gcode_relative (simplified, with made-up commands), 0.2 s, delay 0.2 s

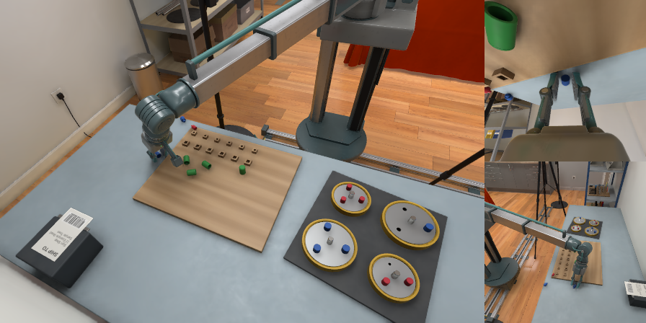R 962 -423 19, -14 -39 -91, 94 -35 0, 25. Base. Camera 1369 97 633, -58 -32 -75, -41 91 -7

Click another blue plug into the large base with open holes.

G91 G1 X0.0 Y0.0 Z0.0 A0.0 B0.0 C0.0 S1.0
